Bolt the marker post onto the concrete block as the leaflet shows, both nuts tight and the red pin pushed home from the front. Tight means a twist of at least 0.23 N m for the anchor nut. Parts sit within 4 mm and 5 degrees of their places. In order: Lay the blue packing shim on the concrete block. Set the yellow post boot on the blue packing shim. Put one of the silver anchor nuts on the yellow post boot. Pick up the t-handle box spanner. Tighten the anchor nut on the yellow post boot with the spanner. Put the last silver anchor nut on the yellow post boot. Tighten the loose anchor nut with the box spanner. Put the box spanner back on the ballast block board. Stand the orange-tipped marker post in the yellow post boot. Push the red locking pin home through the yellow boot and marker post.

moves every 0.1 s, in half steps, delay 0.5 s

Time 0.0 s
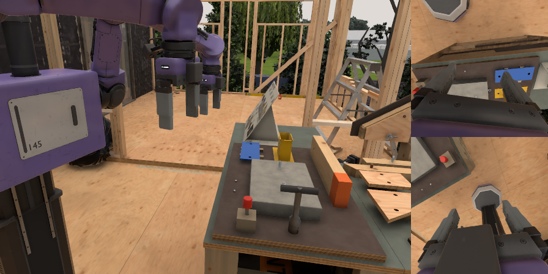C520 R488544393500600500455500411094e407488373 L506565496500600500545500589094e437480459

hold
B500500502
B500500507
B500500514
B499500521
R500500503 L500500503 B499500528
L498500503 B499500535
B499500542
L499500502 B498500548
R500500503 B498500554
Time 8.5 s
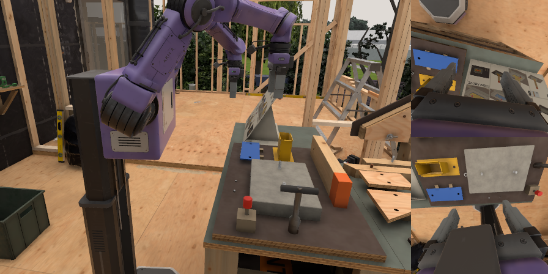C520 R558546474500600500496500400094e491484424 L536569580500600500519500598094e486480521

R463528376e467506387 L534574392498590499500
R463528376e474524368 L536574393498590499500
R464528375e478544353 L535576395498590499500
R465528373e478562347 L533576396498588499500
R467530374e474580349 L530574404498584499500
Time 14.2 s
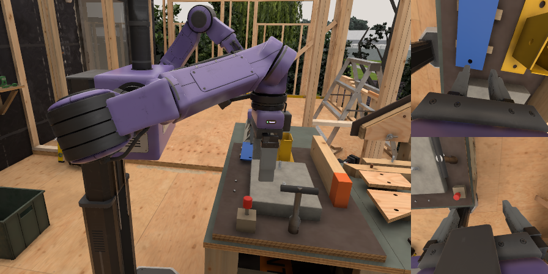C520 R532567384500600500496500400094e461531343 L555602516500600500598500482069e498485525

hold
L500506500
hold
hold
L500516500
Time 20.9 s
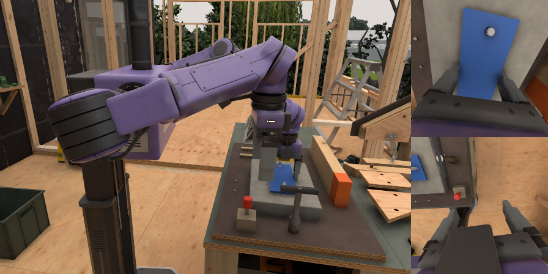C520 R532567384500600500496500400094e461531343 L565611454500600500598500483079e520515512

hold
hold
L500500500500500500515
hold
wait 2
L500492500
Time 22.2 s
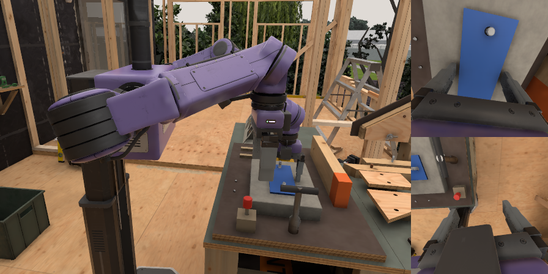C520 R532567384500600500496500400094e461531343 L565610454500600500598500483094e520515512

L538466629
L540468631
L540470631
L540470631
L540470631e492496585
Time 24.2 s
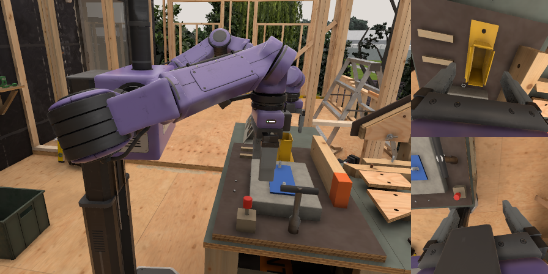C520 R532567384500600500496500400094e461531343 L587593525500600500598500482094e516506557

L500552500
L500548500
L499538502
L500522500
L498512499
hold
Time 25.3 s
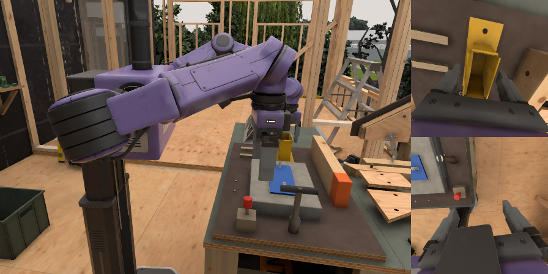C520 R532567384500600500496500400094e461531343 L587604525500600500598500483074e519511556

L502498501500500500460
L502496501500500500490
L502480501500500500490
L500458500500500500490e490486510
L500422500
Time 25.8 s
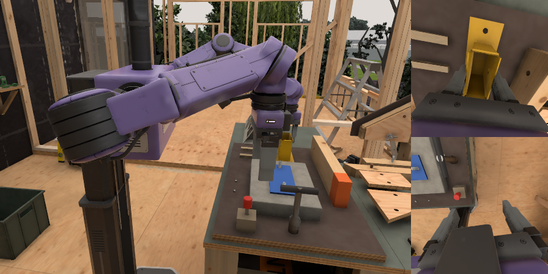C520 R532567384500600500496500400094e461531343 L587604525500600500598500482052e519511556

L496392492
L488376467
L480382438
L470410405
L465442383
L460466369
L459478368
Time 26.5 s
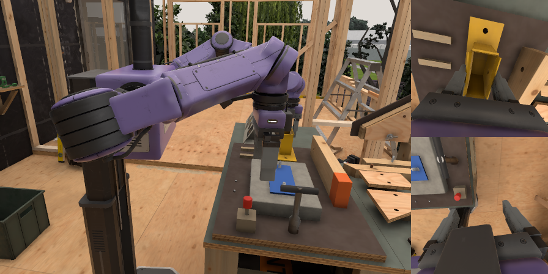C520 R533567384500600500496500400094e461531343 L587593525499600500598501482052e516505557

L457482367e502492430
L456486369
L456486369
L457486367
L457486367
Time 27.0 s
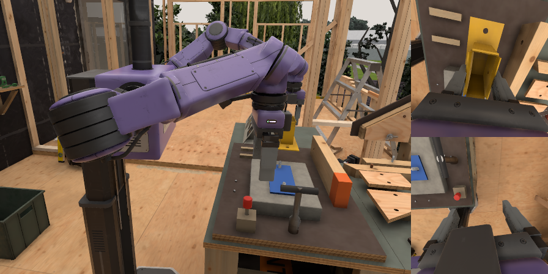C520 R533567384500600500496500400094e461531343 L581579504500600500598500482052e513498545

L457488370
L458498378
L463512392
L474526429
L487534464
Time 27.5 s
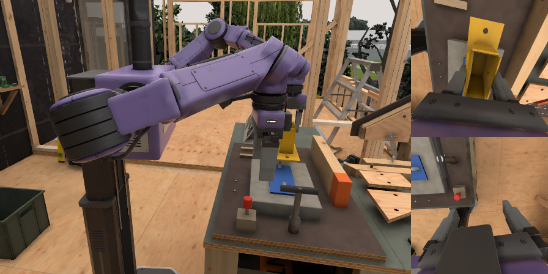C520 R533567384500600500496500400094e461531343 L573578476500600500598500482052e513498529

L496524492
hold
hold
hold
hold
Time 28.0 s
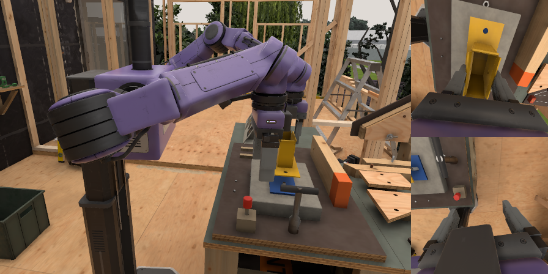C520 R532567383500600500496500400094e461531343 L565581454500600500598500482052e513502515

hold
hold
hold
L498490503
hold
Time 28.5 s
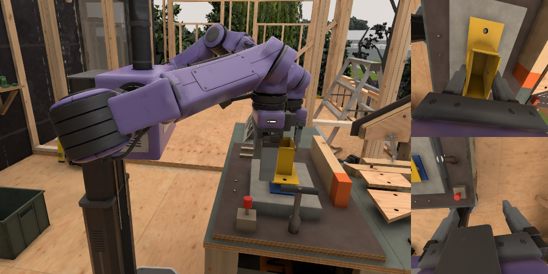C520 R533567384500600500496500400094e461531343 L565584454500600500598500482052e513503515

hold
hold
hold
L496494502
hold
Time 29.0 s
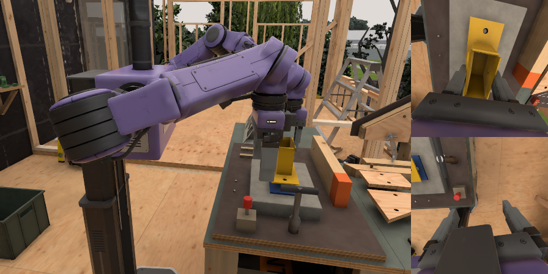C520 R533567384500600500496500400094e461531343 L565584454500600500598500482052e513503515

L496498502
L497502500
L497506500
L497508500
L497508500
L497508500
L496506502
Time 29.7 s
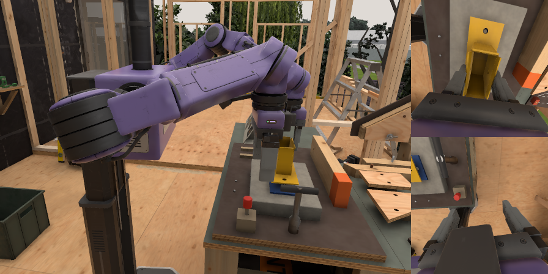C520 R533567384500600500496500400094e461531343 L565584454500600500598500482052e513503515

L496506502
L497506500
L499508502
L499508502
L499508502
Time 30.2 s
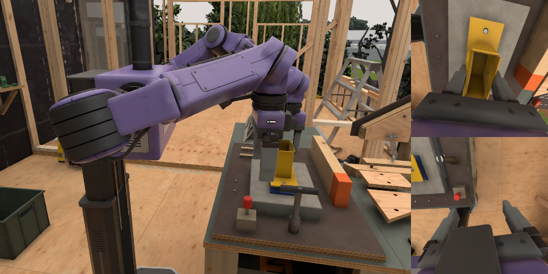C520 R533567384500600500496500400094e461531343 L565587454500600500598500482052e514504514

L497506500
L497504500
hold
hold
hold
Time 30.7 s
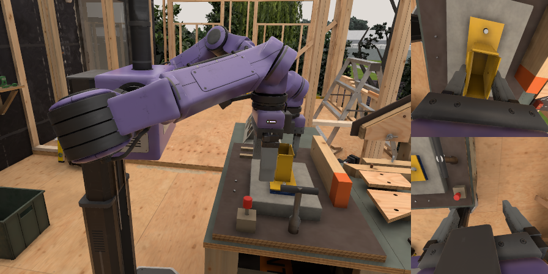C520 R533567384500600500496500400094e461531343 L565590454500600500598500482052e515505514

L500492500
hold
hold
hold
L497492500
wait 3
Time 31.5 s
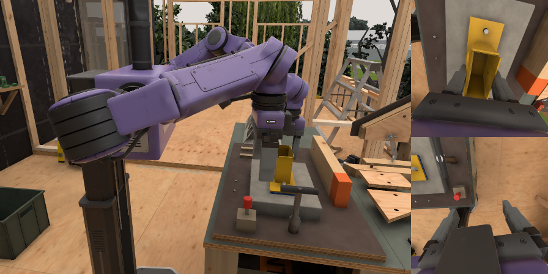C520 R533567384500600500496500400094e461531343 L565591454500600500598500482052e515506514

hold
L499498502500500500514
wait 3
L500498500
L500486500
L498462499498500499500
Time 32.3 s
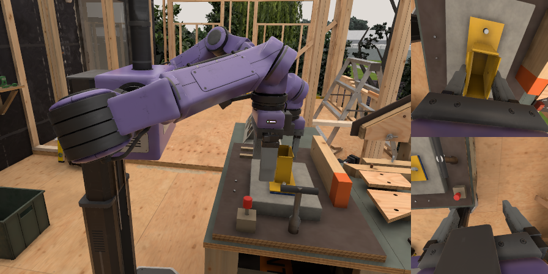C520 R532567384500600500496500400094e461531343 L565591454500600500598500482066e515505514

L497430500497500500500
L499420514494500501500
L507432543492500501500
L512466576490500503500
L516506599490500503500
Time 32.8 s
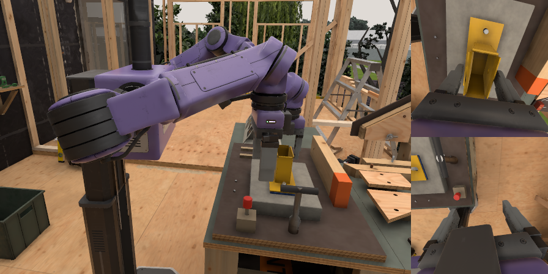C520 R532567384500600500496500400094e461531343 L565590454500600500598500482066e514505514

L517536610490498503500
L516554612490498503500
L515558611490500503500
L515560611490500503500
L514566608492500501500
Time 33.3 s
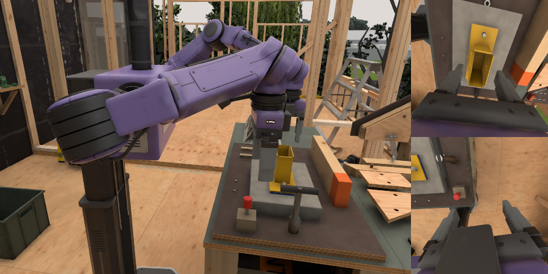C520 R532567384500600500496500400094e461531343 L566578461499600495598500482066e512498525

L515572604492498501500
L512582585492500501500e518540568
L508594557492500501500
L503592528493500502500
L501578506
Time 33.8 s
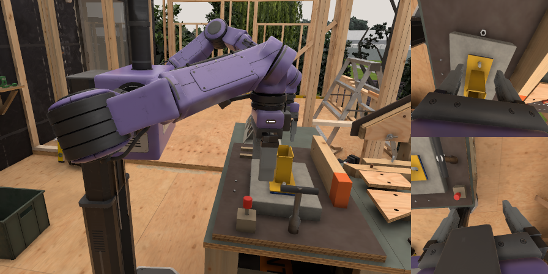C520 R532567384500600500496500400094e461531343 L570588484498599488598500482066e514499544

L500552497
hold
L498510499
hold
hold
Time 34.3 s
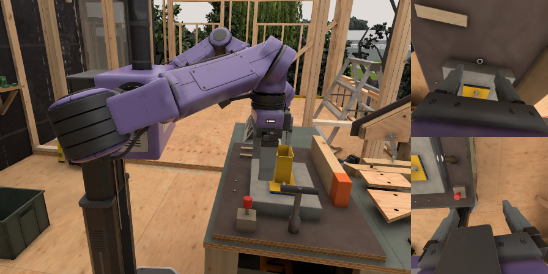C520 R532567384500600500496500400094e461531343 L572606498497598482598500483066e519508553

hold
hold
hold
hold
L501500498
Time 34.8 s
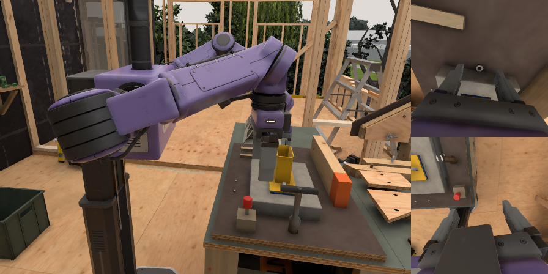C520 R532567384500600500496500400094e461531343 L571611498497598482599500483066e520510552

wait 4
L500500500498500499463
hold
hold
hold
L498504499
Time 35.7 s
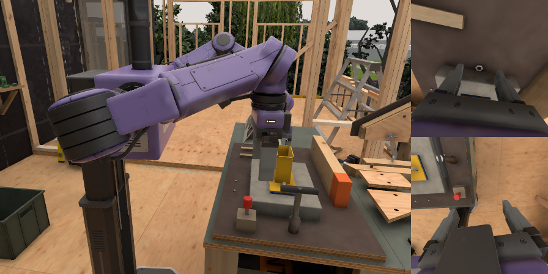C520 R532567384500600500496500400094e461531343 L572611497497598482599500483066e520510552

L498516496
L499530494
L499542492500502500500
L499544492
L499540492
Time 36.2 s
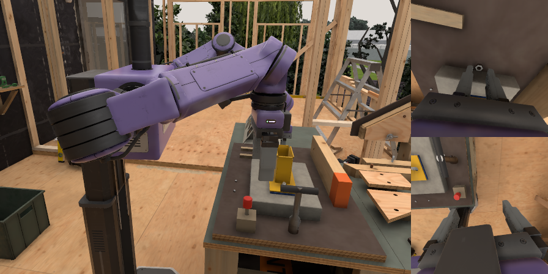C520 R532567384500600500496500400094e461531343 L572612497497598481599499483029e520510552

L499528494
L500516497
hold
hold
hold
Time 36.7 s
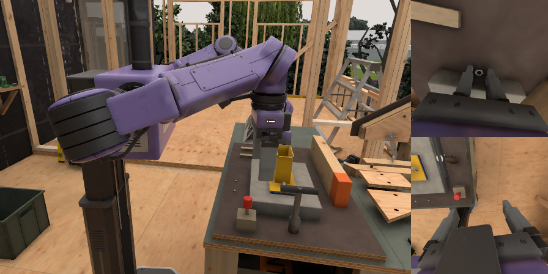C520 R532567384500600500496500400094e461531343 L571619496497598481598500482029e523514550

L500500500500500500471
hold
hold
hold
L500498500
L500486500
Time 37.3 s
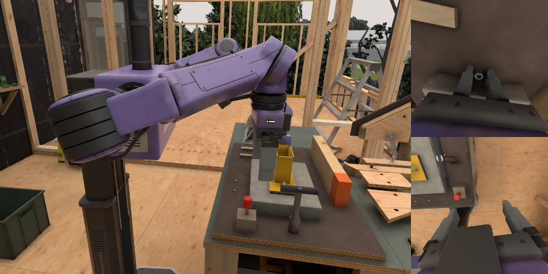C520 R532567384500600500496500400094e461531343 L571621495497598481598500482029e524515549

L500470500
L500444500
L498420499
L498406480
L493404457
L491416427
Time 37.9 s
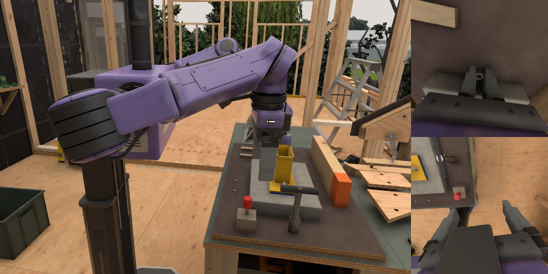C520 R532567384500600500496500400094e461531343 L572619495497598481598499482018e523514549

L491434409
L489462405
L490490416
L492514445
L497528472
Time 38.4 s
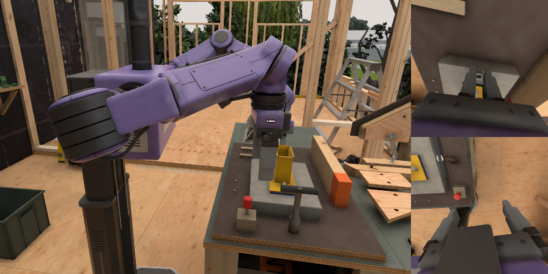C520 R532567384500600500496500400094e461531343 L571602490497598481598499482018e518505548

L499524492
L498516499
hold
hold
L500500500
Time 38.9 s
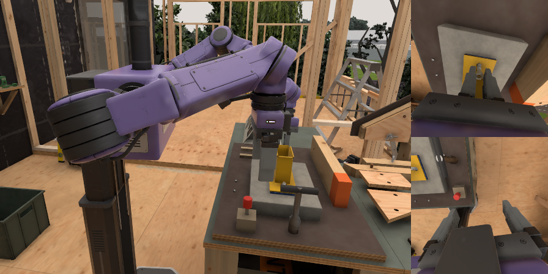C520 R532567384500600500496500400094e461531343 L569599475497598481598500482018e519505538

hold
hold
hold
L499502502
L500508500
